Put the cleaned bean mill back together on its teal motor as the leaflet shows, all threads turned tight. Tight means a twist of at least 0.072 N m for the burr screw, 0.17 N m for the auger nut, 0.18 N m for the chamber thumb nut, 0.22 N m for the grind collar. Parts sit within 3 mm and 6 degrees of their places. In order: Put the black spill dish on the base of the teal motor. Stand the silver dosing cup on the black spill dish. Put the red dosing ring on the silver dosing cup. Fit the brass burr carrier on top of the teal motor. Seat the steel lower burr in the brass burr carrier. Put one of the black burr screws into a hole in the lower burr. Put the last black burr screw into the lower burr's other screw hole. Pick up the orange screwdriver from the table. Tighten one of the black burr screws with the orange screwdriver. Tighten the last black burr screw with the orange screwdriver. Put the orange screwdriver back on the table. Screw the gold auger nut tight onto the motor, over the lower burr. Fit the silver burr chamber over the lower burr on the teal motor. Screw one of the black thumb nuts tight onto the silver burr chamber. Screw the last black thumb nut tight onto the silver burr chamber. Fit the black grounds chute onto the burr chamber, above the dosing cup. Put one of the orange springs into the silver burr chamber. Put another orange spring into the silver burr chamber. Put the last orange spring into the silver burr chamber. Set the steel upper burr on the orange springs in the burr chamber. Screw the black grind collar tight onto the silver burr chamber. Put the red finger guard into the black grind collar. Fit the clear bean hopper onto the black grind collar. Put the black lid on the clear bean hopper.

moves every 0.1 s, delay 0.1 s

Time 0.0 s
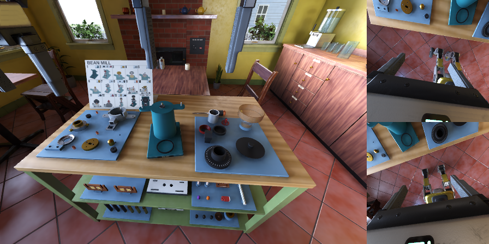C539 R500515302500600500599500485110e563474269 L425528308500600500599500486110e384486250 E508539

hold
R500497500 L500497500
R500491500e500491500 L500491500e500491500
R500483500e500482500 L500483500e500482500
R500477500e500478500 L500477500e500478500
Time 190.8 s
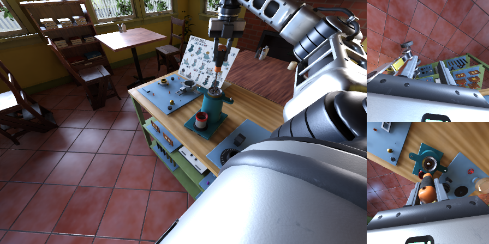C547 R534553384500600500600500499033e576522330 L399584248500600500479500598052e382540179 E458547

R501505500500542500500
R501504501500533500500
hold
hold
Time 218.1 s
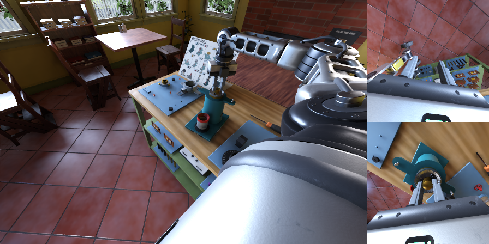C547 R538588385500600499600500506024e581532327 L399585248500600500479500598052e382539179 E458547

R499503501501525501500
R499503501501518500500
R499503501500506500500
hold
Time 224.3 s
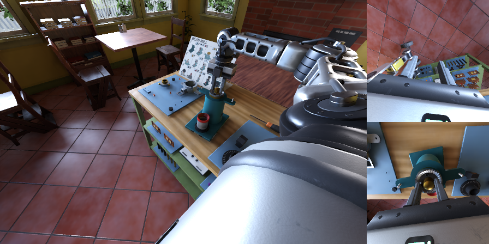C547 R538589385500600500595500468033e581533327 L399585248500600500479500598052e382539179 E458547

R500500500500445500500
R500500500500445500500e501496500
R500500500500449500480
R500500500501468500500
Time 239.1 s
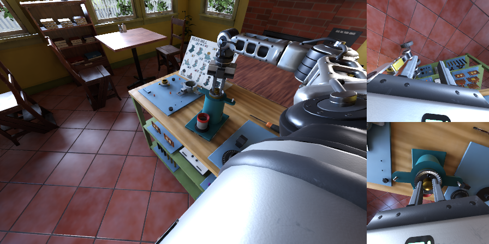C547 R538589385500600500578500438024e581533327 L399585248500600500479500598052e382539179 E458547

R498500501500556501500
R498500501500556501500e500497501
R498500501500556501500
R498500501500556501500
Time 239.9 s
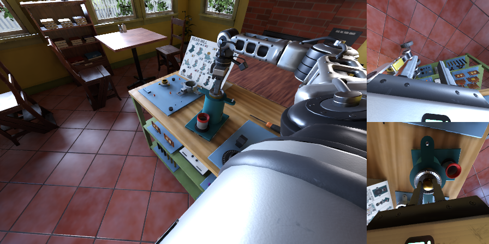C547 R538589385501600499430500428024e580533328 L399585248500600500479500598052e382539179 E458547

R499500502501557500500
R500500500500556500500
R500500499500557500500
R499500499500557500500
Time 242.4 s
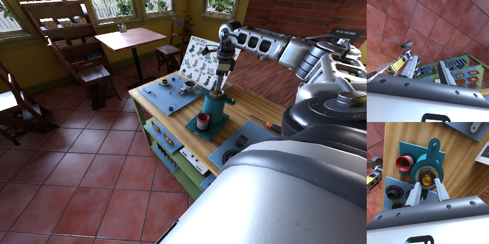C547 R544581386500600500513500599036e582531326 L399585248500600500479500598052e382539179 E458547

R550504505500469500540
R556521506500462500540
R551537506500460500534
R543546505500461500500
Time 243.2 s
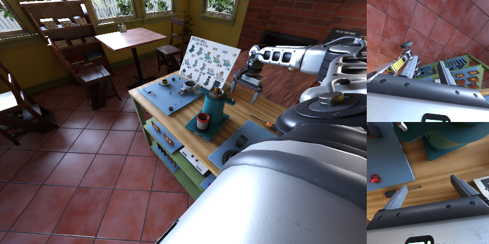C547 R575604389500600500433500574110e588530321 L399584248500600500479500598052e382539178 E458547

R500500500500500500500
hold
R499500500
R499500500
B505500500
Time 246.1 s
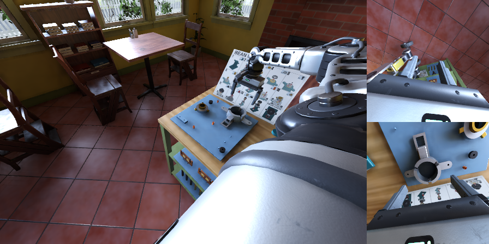C547 R575605389500600500433500574110e588530321 L399584248500600500479500598052e382539179 E458547

R500515500
R499529499
R499535499
R500531499
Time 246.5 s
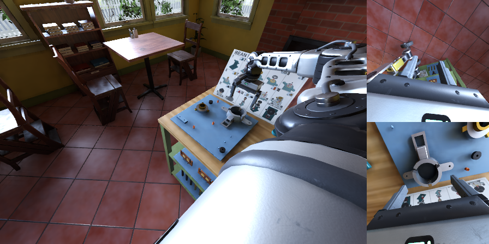C547 R575613389500600500433500574110e586533323 L399584248500600500479500598052e382539179 E458547

R500518500
R500506500
hold
hold
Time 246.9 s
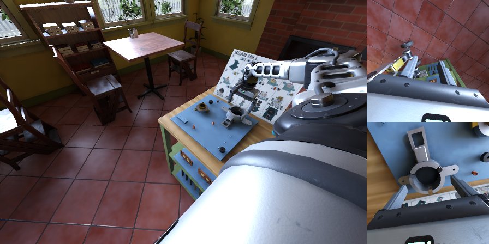C547 R575620389500600500433500574110e585535324 L399584248500600500479500598052e382539179 E458547

R500511499
R500521499
R500524499
R500520500
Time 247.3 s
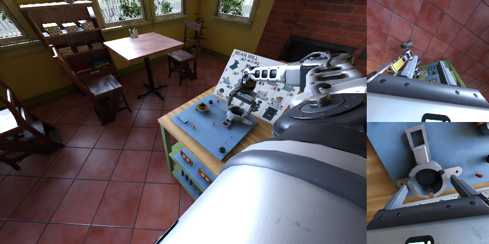C547 R575628389500600500433500574110e583538325 L399584248500600500479500598052e382539178 E458547

R500513500
R500505500500500500479
R500501500
hold
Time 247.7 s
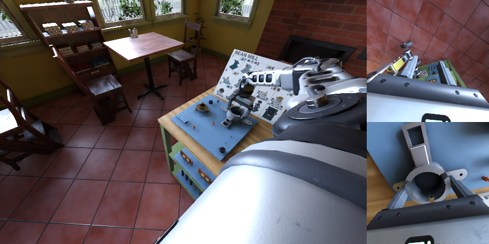C547 R575630389500600500433500574099e581541326 L399584248500600500479500598052e382539179 E458547

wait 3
R500494501
R500484500
R498467498500499500500
R495452494500498500500
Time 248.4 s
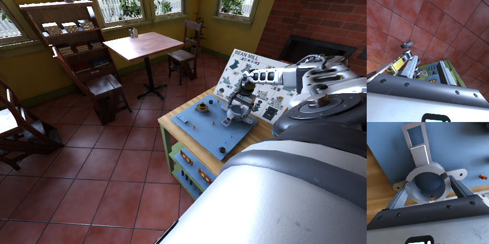C547 R574624388500600500432500573099e584537324 L399584248500600500479500598052e382539178 E458547

R492442491500497500500
R489439488500496501500
R485439484500495501500
R481442480499495500500
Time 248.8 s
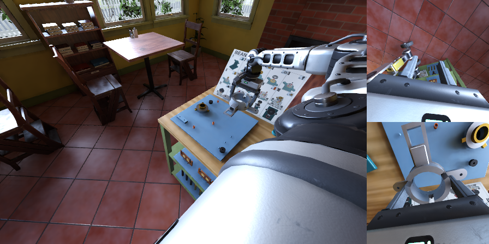C547 R569595382500600500427500568099e592525317 L399584248500600500479500598052e382539178 E458547

R474449472499495500500
R469458466500496501500
R472467468500497501500e509493487
R478476475499497501500
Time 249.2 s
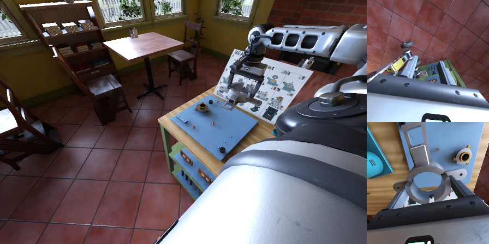C547 R557579369500600501423500564099e598519310 L399584248500600500479500598052e382539179 E458547

R487487487
R495495496
hold
hold
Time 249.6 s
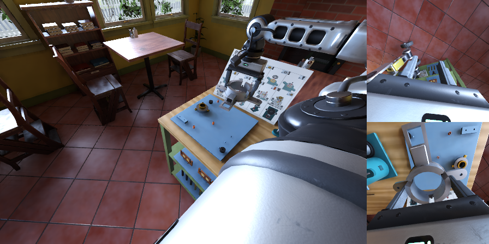C547 R555577367500600500423500563099e598519309 L399584248500600500479500598052e382539178 E458547

hold
hold
R499498499
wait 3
B497500500
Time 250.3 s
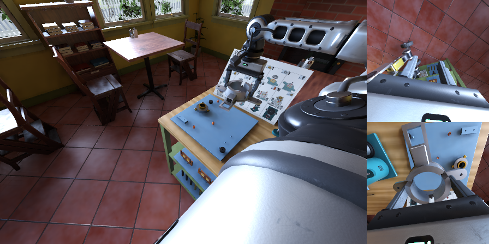C547 R555577367500600500423500563099e598519309 L399584248500600500479500598052e382539178 E458547

B489500500
B477500501
B465500501
B455500501
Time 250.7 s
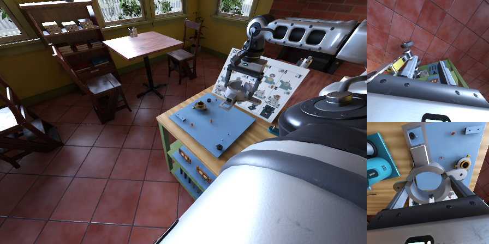C547 R555577367500600500423500563099e598519309 L399584248500600500479500598052e382539178 E458547

B447500501
B441500501
R500498499 B437500501
B435500502
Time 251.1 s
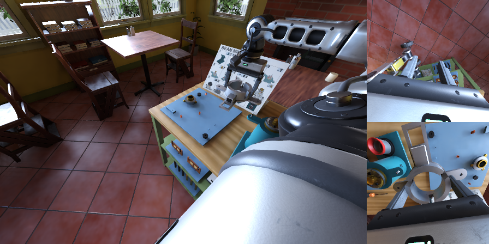C547 R555577367500600500423500563099e596519312 L399584248500600500479500598052e379539181 E458547

B436500502
B439500502
B445500501
B452500501
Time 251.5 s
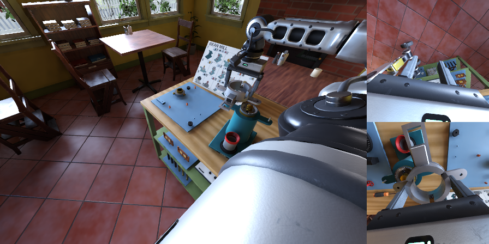C547 R555577367500600500423500563099e596519311 L399584248500600500479500598052e380539181 E458547

B461500501
B472500501
B484500500
hold
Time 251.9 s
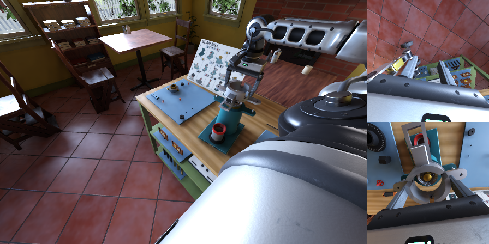C547 R555577367500600500423500563099e598519310 L399584248500600500479500598052e382539179 E458547

hold
hold
hold
hold
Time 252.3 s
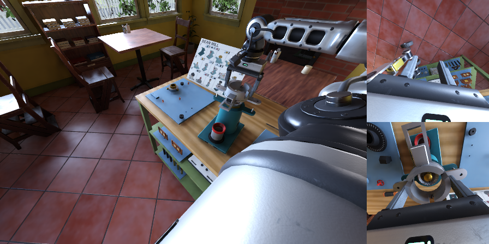C547 R555577367500600500423500563099e598519309 L399584248500600500479500598052e382539178 E458547

R500505500
R499511500
R500513500
R500512500
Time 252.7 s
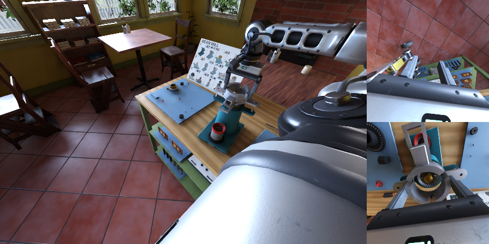C547 R555581367500600500423500563099e598519309 L399584248500600500479500598052e382539178 E458547

R500512499
R500510499
R499505499
hold
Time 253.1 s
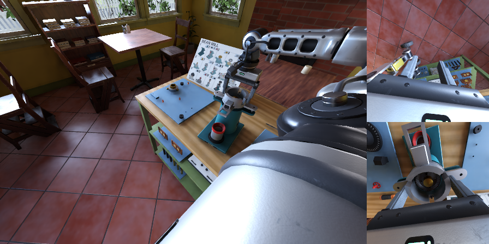C547 R555586367500600500423500563099e597519310 L399584248500600500479500598052e382539178 E458547

hold
hold
R500504499
R500509499
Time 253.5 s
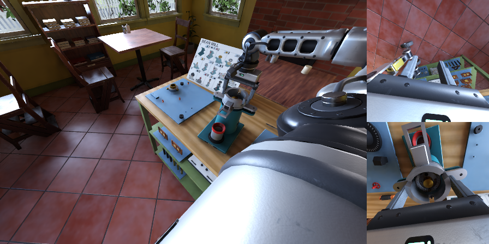C547 R554587367500600500423500563099e597519310 L399584248500600500479500598052e382539178 E458547

R500507500
R500503500500500500511
R500500499500500500500
hold
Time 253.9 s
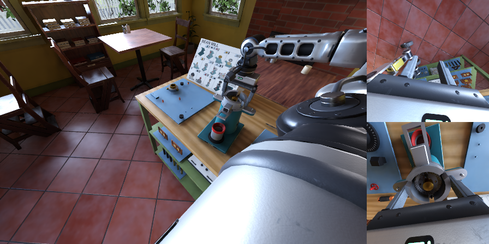C547 R554590367500600500422500563099e597519311 L399584248500600500479500598052e382539179 E458547

hold
hold
R500500500
hold
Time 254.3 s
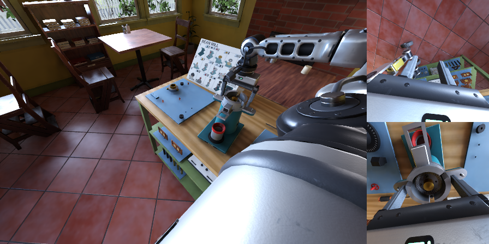C547 R554590367500600500423500563110e597519311 L399584248500600500479500598052e382539179 E458547

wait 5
R500500501
hold
hold
hold
R500484500
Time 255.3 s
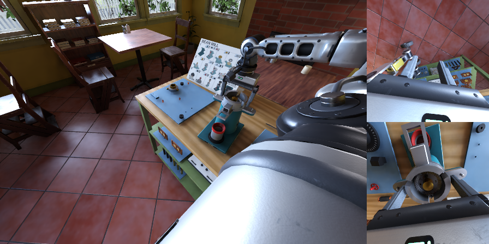C547 R555590367500600500423500563110e597520311 L399584248500600500479500598052e382539179 E458547

R498468501500499500500
R485468504500495500500
R470478508500489500500
R455489513500483500500
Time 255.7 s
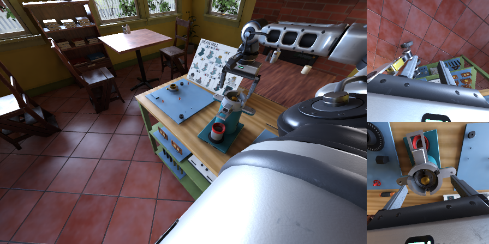C547 R546577370500600500416500554110e595522314 L399584248500600500479500598052e382539179 E458547

R445498516500480500460
R443510517500478500460
R446522516500478500460
R454535513500478500473e463523522
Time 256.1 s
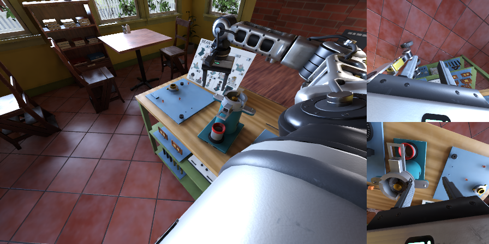C547 R524581376500600499404500528068e578535329 L399584248500600500479500598052e382539179 E458547

R461546510501477500500e468518516
R466551510501477500500e470521511
R467552510501478500500e468523509
R467553510501478500500
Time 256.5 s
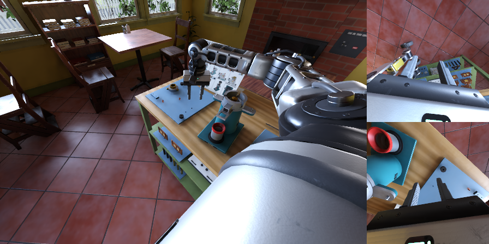C547 R508602381500600499400500494044e563544335 L399584248500600500479500598052e382539179 E458547

R468551509501479501500
R474543508501482501500
R481533506501486500500
R490519503501492500500
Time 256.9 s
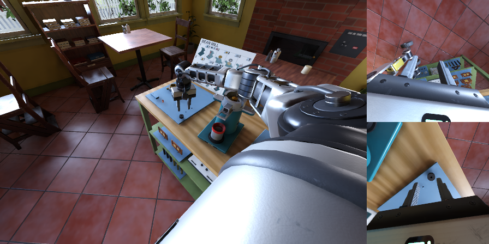C547 R496620384500600500406500467044e549552336 L399584248500600500479500598052e382539179 E458547

R497507502
R501501501
hold
R500502500
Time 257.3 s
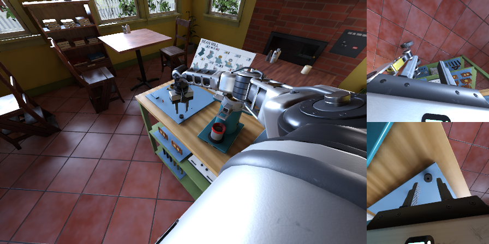C547 R495622384500600500407500464044e547553336 L399584248500600500479500598052e382539179 E458547

R500511501
R500521501
R499523501
R499519500
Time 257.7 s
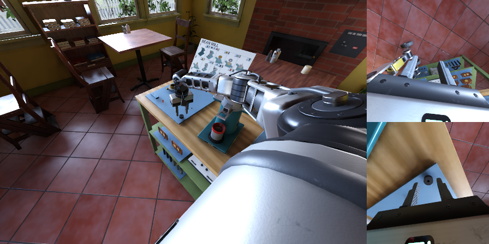C547 R495629385500600500406500465044e545556335 L399584248500600500479500598052e382539179 E458547

R500512500500500500500
R500505500500500500471
hold
R500500500
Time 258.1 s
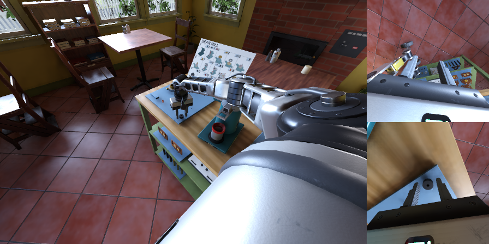C547 R495633385500600500406500465025e543557335 L399584248500600500479500598052e382539179 E458547

hold
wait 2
R500493500
R501485500500498500500
R504473501500487500500
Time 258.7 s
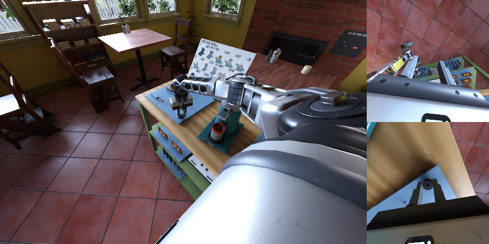C547 R495630385500600500407500463025e545556335 L399584248500600500479500598052e382539179 E458547

R507464500499474500500
R513458500499459500500
R516457500500448500500
R517456500500443500500
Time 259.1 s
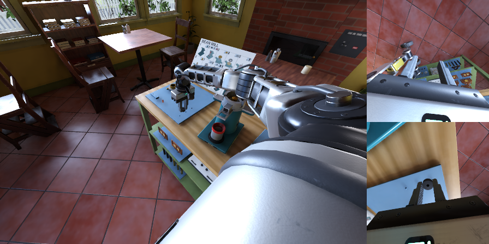C547 R500612385500600500442500419025e554548337 L399584248500600500479500598052e382539179 E458547

R518457500500441500500
R521459500499441500500
R525462500499442499500
R530467500500442500500
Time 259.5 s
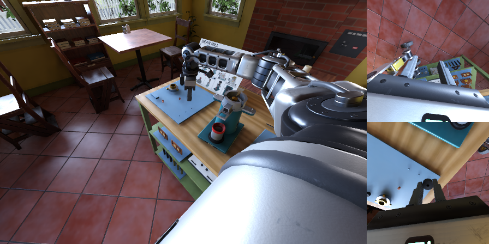C547 R510594385500600500526500404025e563540336 L399584248500600500479500598052e382539179 E458547

R534470500500441500500
R537472500500442500500
R538475500500444500500
R540481500500444500500
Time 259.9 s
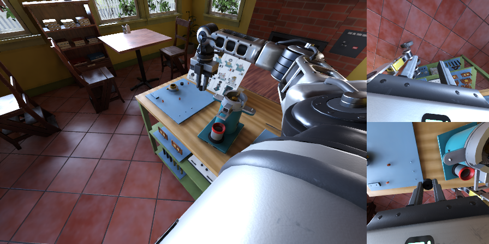C547 R523583385499600500586501449025e574534331 L399584248500600500479500598052e382539179 E458547

R541486500500445499500
R539488500500448499500
R534490500500455500500
R520495500500473500500
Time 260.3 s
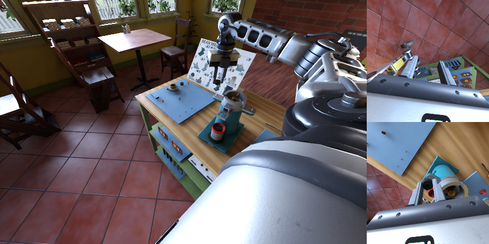C547 R540576385500600500597500525025e583530326 L399584248500600500479500598052e382539179 E458547

R507499500500490499500
hold
hold
hold
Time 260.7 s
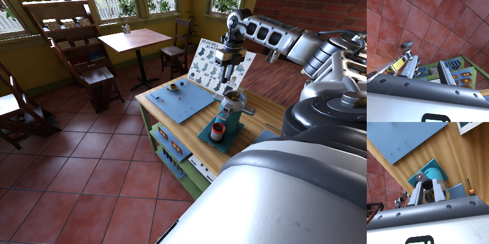C547 R544576385500600500591500541025e584529325 L399584248500600500479500598052e382539179 E458547

B492500500
B478500500
R501499499 B463500500
B452500501
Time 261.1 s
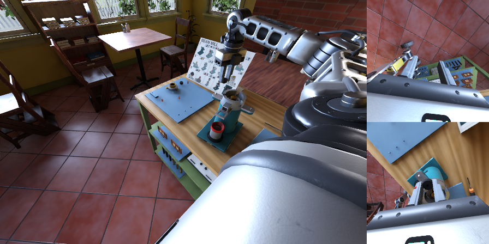C547 R544576384501600500591500541025e586529323 L399584248500600499479501598052e384539176 E458547

R501499499500500501500 B445500501
B443500501
B447500500
B455500500
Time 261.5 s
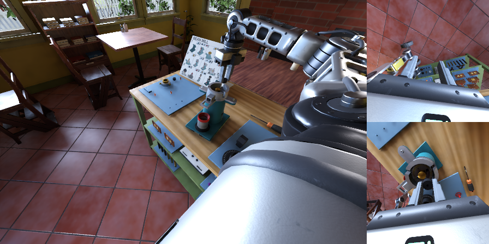C547 R544576385499600500591500541025e586529323 L399584248500600500479500598052e384539177 E458547

B467500500
B483500500
hold
hold
